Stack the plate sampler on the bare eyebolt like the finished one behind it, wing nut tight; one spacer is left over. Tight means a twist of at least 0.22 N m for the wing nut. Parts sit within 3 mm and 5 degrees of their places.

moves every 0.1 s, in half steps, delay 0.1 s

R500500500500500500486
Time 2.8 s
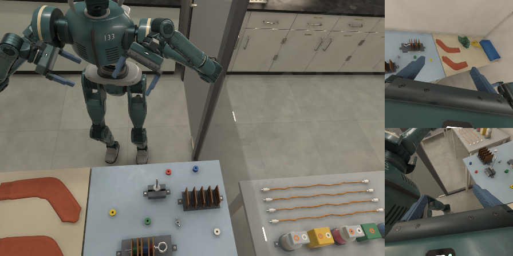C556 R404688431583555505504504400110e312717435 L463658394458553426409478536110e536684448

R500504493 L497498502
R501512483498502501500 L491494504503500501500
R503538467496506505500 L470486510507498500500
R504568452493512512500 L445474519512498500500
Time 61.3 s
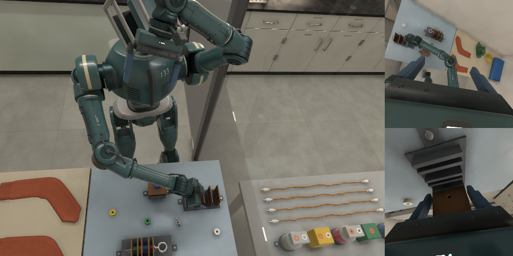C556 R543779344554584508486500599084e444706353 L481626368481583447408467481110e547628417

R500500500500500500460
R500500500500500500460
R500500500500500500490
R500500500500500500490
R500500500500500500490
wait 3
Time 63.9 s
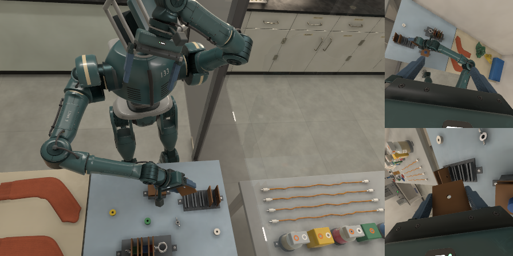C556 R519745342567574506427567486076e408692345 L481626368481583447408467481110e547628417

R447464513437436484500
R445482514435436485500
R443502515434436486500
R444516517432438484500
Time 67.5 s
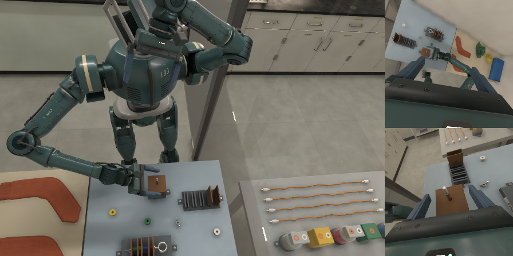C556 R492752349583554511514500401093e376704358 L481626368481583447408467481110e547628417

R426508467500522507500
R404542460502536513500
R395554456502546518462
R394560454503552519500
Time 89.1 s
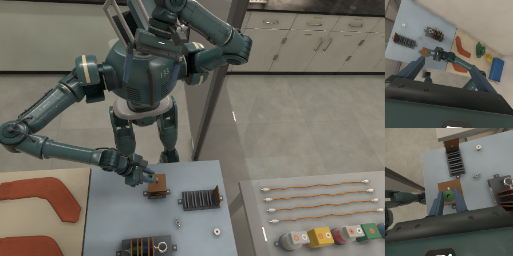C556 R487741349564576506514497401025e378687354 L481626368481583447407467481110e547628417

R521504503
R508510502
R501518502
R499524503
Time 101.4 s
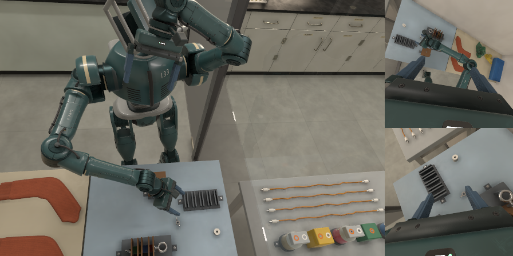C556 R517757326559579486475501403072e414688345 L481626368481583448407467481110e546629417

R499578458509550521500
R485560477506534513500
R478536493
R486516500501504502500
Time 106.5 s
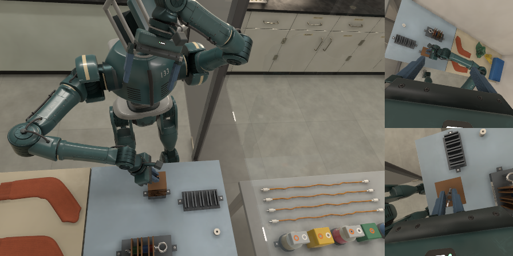C556 R491741349546588506514500401016e391680349 L481626368481583447408467481110e547628417

R503508501
R500512500
R500514500
R500514500
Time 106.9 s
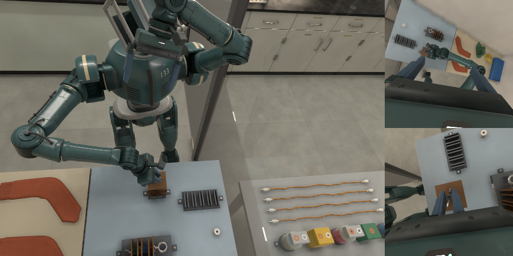C556 R492743349547588506514500401016e393681348 L481626368481583447408467481110e547628417

R500514500
hold
hold
hold
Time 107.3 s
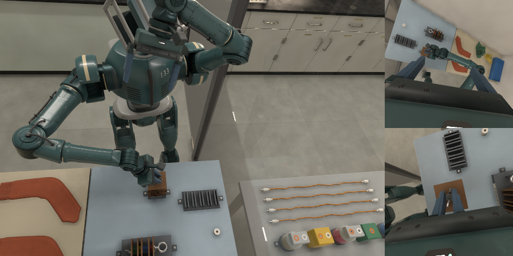C556 R492745350546588506514500401016e393682348 L481626368481583447408467481110e547628417

R499502498500500500528
hold
hold
hold
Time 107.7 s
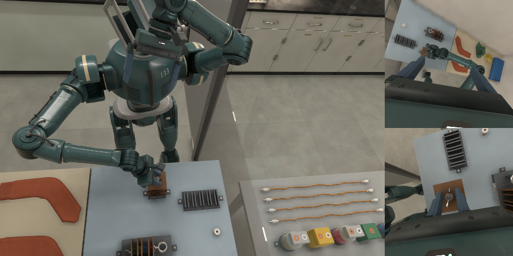C556 R492746349546588506514500401035e393682348 L481626368481583447408467481110e547628417

hold
hold
hold
R500492500501500504500
R501484502499500510500
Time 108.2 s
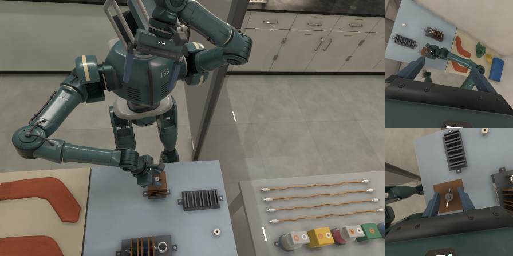C556 R492746349546589506514500401044e393682348 L481626368481583447408467481110e547628417

R501478502497500521500
R499476506494500530500e553452494
R495482518494500535500
R489492531495500537500
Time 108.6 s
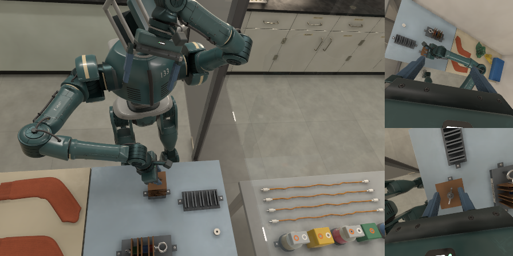C556 R492741350531595504514500401044e400676347 L481626368481583447408467481110e547628417

R486498538496500538500
R486498540495500537500
R489500534496500527500
R492502524498500516500
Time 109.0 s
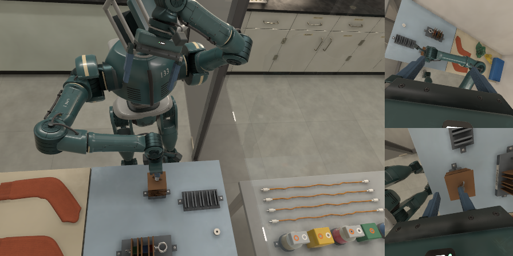C556 R489740358505600501514500401044e413668347 L481626368481583447408467481110e547628417

R500514512500498507500
R511524502499496503500
R525520491500492500500
R530508480499488498500
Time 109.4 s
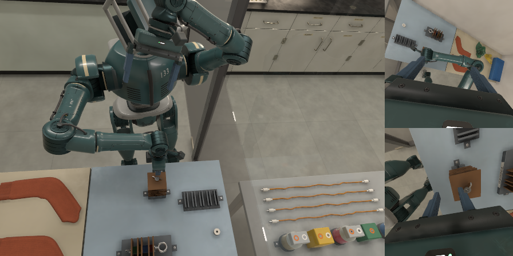C556 R490743360499600500515500401044e419668347 L481626368481583447408467481110e547628417

R518502469499486498500
R498500463500484500500
R473500463502484499500
R456500469500484500500
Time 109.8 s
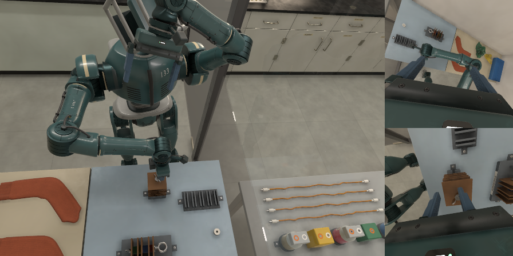C556 R492744354500600500526500403044e421670347 L481626368481583447408467481110e547628417

R448500486498486501500
R451500508500486500500e454488503
R470500527500486500500e473490503
R492500539500486500500
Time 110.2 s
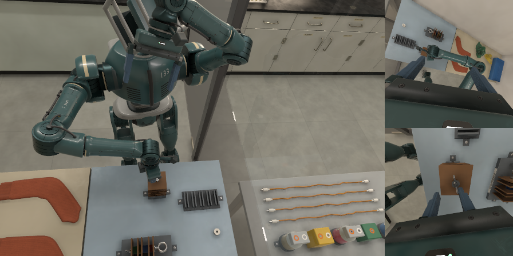C556 R483744353501600500536500407045e411670347 L481626368481583447408467481110e547628417

R516500540500484500500
R535500532500484500500
R545500514501484502500
R543500493500484500500
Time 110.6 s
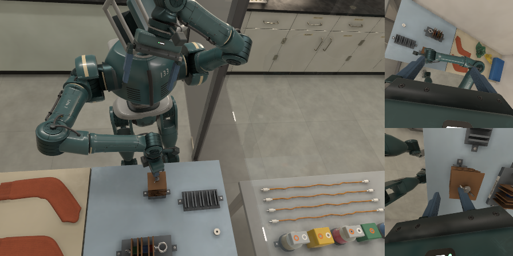C556 R487744359500600500547500412044e414670347 L481626368481583448407467481110e547628417

R525500472502484499500
R504500459501486497500
R481500455499486498500
R463502462500484500500
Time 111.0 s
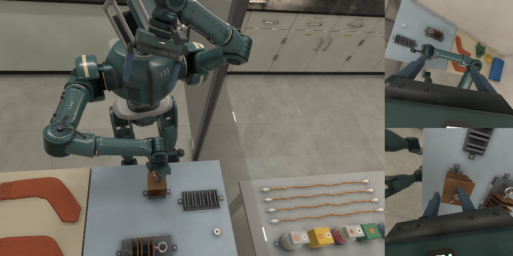C556 R490744354500600500556500417044e418671347 L481626368481583447408467481110e547628417

R451502479498486501500
R452502500500486500500
R468500524500486500500
R487500539501484502500e497490502
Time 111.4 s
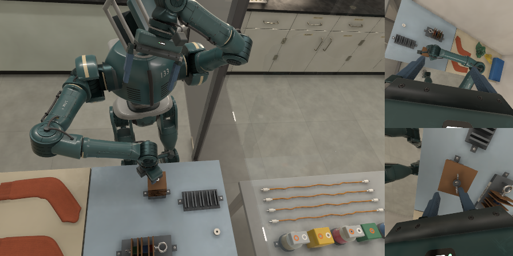C556 R482744351501600500565500424045e409672347 L481626368481583447408467481110e547628417

R513500542500484500500
R532500534500486500500
R542500520500484500500
R541500497500484500500
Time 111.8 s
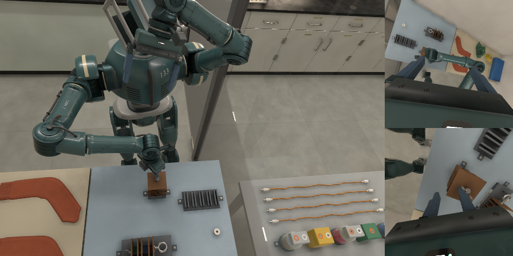C556 R485744358500600500573500432044e412671347 L481626368481583447407467481110e547628417

R527500473500484500500
R509500456502484499500
R487500451502486499500
R469502456499486498500
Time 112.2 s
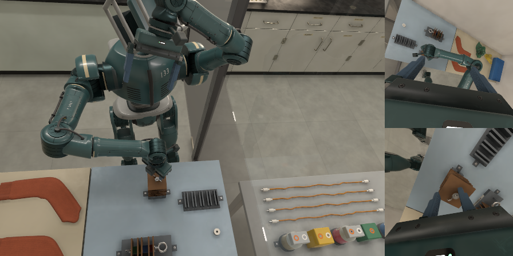C556 R489744353500600501581500441044e417672346 L481626368481583447408467481110e547628417

R455502472497486499500
R455500496500486500500
R468500521500486500500
R482500535501486502500
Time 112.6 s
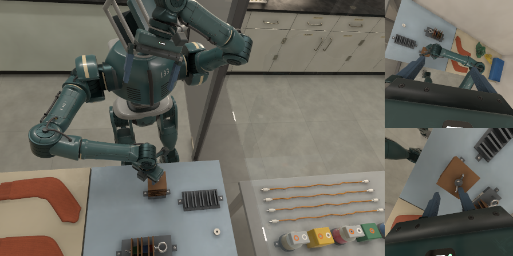C556 R481744349501600500586499450044e408673346 L481626368481583447408467481110e547628417

R492500529
R499500513500496500500
hold
hold
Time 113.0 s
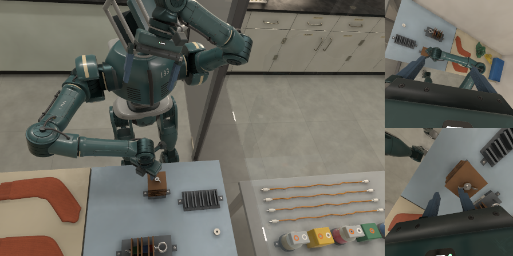C556 R479745353500600500589499455044e406673347 L481626368481583447408467481110e547628417

R514500517501494502500
R527500530501488502500e535492499
R539500523500484500500
R539500498500484500500
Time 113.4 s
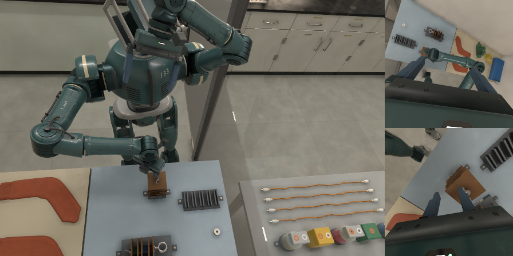C556 R483745357500600500591500460044e410672347 L481626368481583448408467481110e547628417

R529500471502484499500
R518500455501484497500
R497500447499486498500
R476500449499486498500
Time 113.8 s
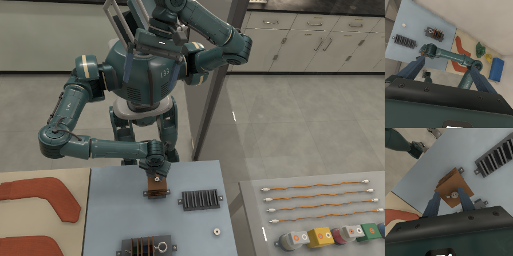C556 R488745351500600501596500471044e415673346 L481626368481583447408467481110e547628417

R462502467500486500500
R458502491500486500500
R467500519498486501500
R479500537498486501500
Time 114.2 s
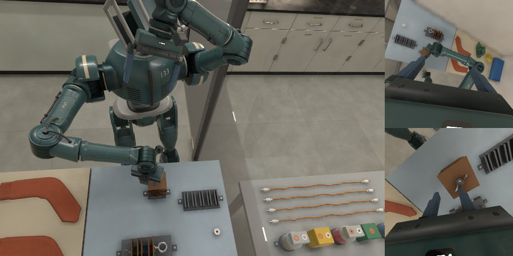C556 R481745346501600500598500481044e408674346 L481626368481583447408467481110e547628417

R499500546500484500500
R516500542501484502500
R534500526501484502500e538496497
R542500502500484500500e541498497
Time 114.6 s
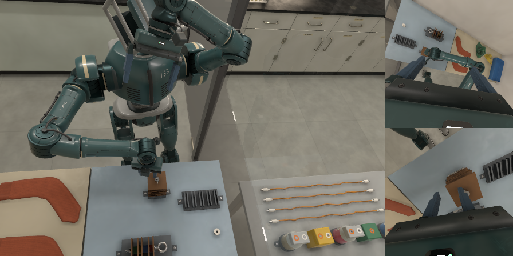C556 R481745354500600500600500492044e408674346 L481626368481583447407467481110e547628417

R534500475502484499500e528500499
R525500458502484499500
R506500446501486497500
R485502448499486498500
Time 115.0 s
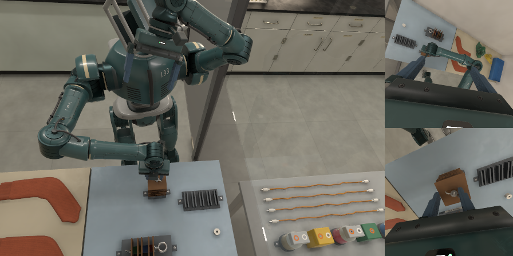C556 R487745349500600501600500504044e414674346 L481626368481583447408467481110e547628417

R468502466499486498500
R463500491500486500500
R465500516498486501500
R474500536498484501500
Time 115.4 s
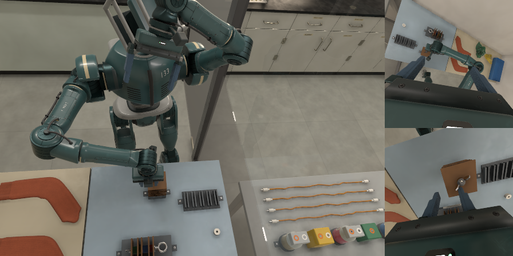C556 R481745344500600500599499514044e408675346 L481626368481583447408467481110e547628417

R491500544500484500500
R510500544501484502500
R530500528501484502500
R541502504500486500500
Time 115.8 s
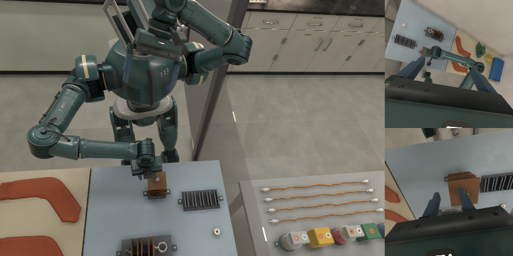C556 R481745352500600500597500526044e407675346 L481626368481583447407467481110e547628417

R541502478502486499500
R532500458502484499500
R516500447499484498500
R498500449499488498500
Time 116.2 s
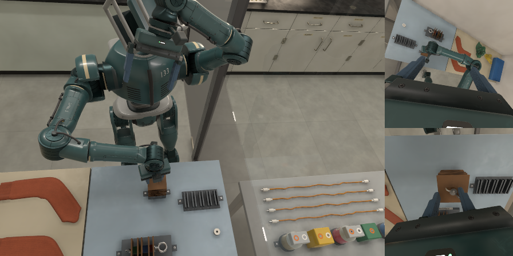C556 R488745347500600501593500536044e414676346 L481626368481583447408467481110e547628417

R488500467500492500500
R491500487500494500500
R509500506e513490501
R527502523498500501494e527490501
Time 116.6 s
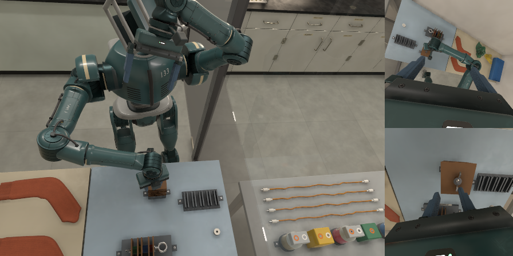C556 R487745341500600501591500542044e413677346 L481626368481583447408467481110e547628417

R522508538
R506516542500500500500
R496512527
hold
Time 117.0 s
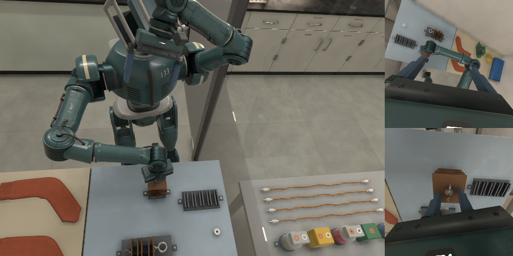C556 R490747349500600500591500542038e417676346 L481626368481583447408467481110e547628417

hold
R501500502500500500462
hold
hold
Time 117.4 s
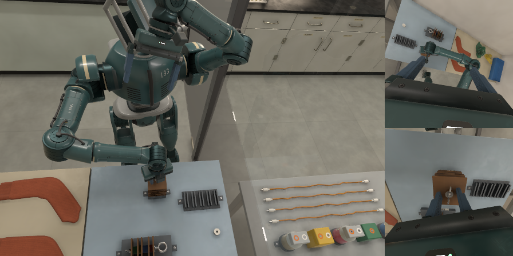C556 R490748349500600500591500542030e417677346 L481626368481583447408467481110e547628417

hold
hold
hold
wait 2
R499500498500526500500
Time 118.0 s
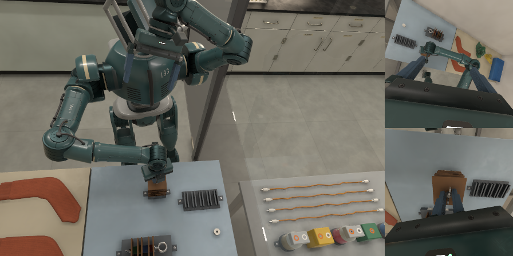C556 R490747349500600500591500542016e417677346 L481626368481583447408467481110e547628417

R499500498500554500500
R499500498500574500500
R499500498501582502500
R499500498501592502500
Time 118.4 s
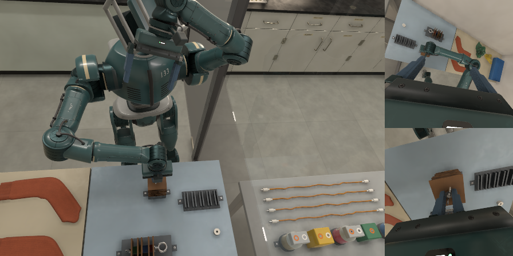C556 R490748349501600500599499510016e417676346 L481626368481583447408467481110e547628417

R499500498499598503500e501488502
R499500498498598501500
R499500498499598503500
R500500500500596500500
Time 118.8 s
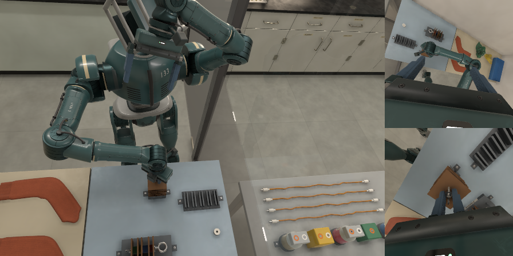C556 R490747349500600500584500446017e417675346 L481626368481583447408467481110e547628417

R500500500500590500500
R502500499500580500500e504488502
R502500499500566500500
R502500499500540500500
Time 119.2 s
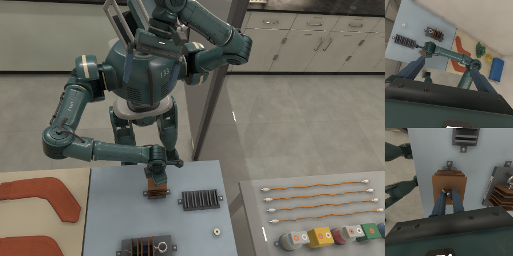C556 R490748349500600500534500406017e417673346 L481626368481583447408467481110e547628417

R502500499500518500500
hold
hold
R502500499499506498533
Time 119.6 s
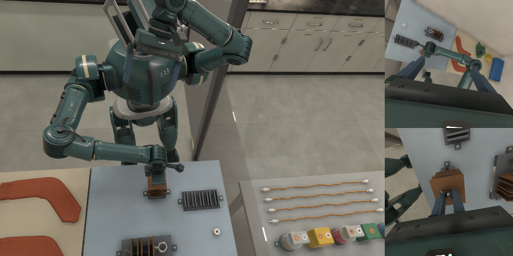C556 R490748349500600500520501402018e418673346 L481626368481583447408467481110e547628417

hold
hold
hold
hold
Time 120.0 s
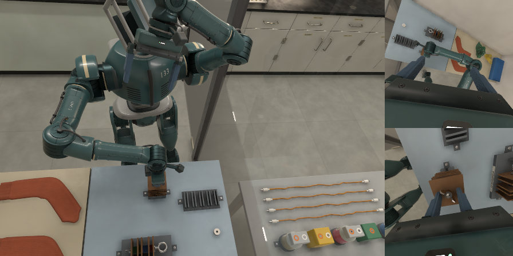C556 R490748349501600500517500402041e417673346 L481626368481583447408467481110e547628417

hold
hold
R498496501
R498490501
R498476501
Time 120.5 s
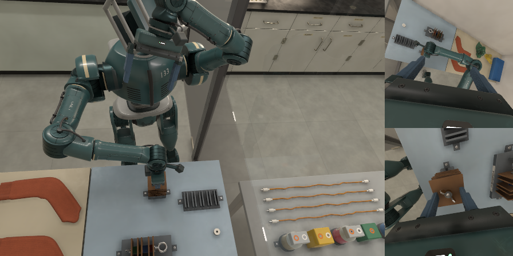C556 R490747349501600500517500401051e417672346 L481626368481583447408467481110e547628417

R498462504498500497500
R490450511496500486500
R481446522494500476500
R470454531489500464500
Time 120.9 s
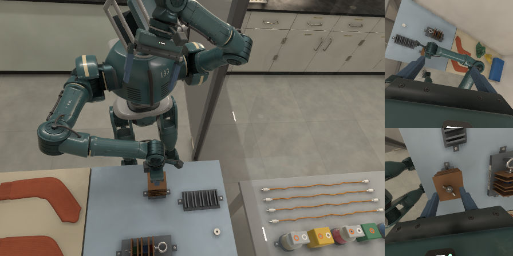C556 R489740350505600498517498401051e413669347 L481626368481583447408467481110e547628417

R466468539486500457500
R469480540488500455500
R472490535490500463500
R482498524494500476500
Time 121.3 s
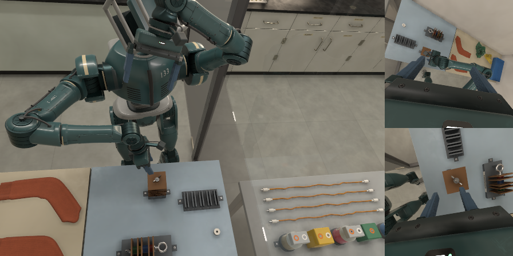C556 R483732358534594489514484402051e391669351 L481626368481583447408467481110e547628417

R492500513497500488500
R496500505499500496500
hold
hold
